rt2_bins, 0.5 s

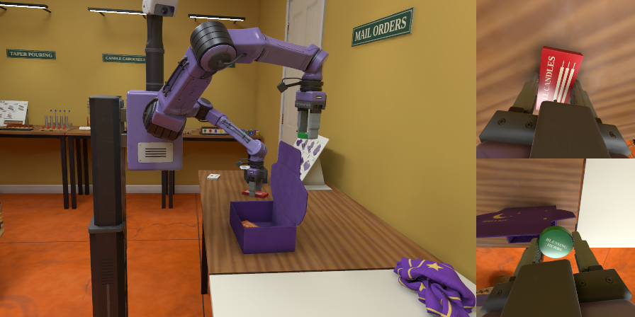R 480 -320 1178, 0 0 -100, 6 -100 0, 55. L 523 285 814, 0 0 -100, -69 -72 0, 54. Base. Camera 3 -1314 1306, 25 95 -19, 97 -25 4

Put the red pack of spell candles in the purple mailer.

0 128 128 128 128 128 128 118 96 69 186 127 128 91 121 128 128 128
